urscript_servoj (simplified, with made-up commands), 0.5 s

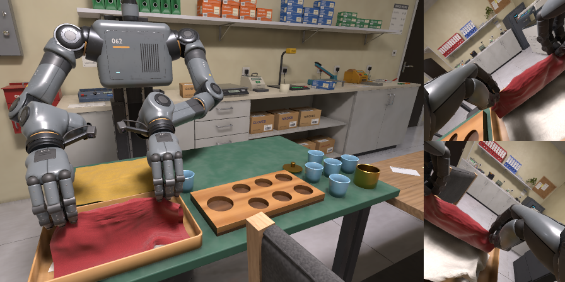R joints 23 34 -25 90 13 -44 35, 710 -237 97, 35 7 -94, 94 5 35, 0, tips 18 42 121, 24 56 124, 6 57 123, -13 54 121. L joints 46 11 -54 70 -7 -56 70, 706 -62 99, 34 -7 -94, -94 6 -34, 0, tips 18 -43 121, 24 -57 124, 6 -56 123, -13 -54 121. Torso joints 670. Base. Camera 1167 -159 381, -86 39 -34, 42 91 1
right: servoj([0.3977, 0.5881, -0.4353, 1.5742, 0.2321, -0.7700, 0.6194])
right: rq_move(255)
right: set_thumb([0.018, 0.042, 0.121])
right: set_index([0.024, 0.056, 0.124])
right: set_middle([0.006, 0.057, 0.123])
right: set_ring([-0.013, 0.054, 0.121])
left: servoj([0.8088, 0.1934, -0.9507, 1.2294, -0.1179, -0.9826, 1.2174])
left: rq_move(255)
left: set_thumb([0.018, -0.043, 0.121])
left: set_index([0.024, -0.057, 0.124])
left: set_middle([0.006, -0.056, 0.123])
left: set_ring([-0.013, -0.054, 0.121])
set_torso([0.670])
set_base([0.000, 0.000, 0.0000])

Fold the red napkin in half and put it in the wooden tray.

right: servoj([0.2725, 0.5853, -0.4259, 1.6605, 0.1595, -0.7452, 0.6463])
right: set_thumb([0.018, 0.045, 0.121])
right: set_index([0.025, 0.054, 0.123])
left: servoj([0.7283, 0.2218, -1.0042, 1.3047, -0.1881, -0.9988, 1.2849])
left: rq_move(253)
left: set_thumb([0.018, -0.045, 0.120])
left: set_index([0.024, -0.054, 0.123])
set_base([0.000, 0.000, -0.0002])
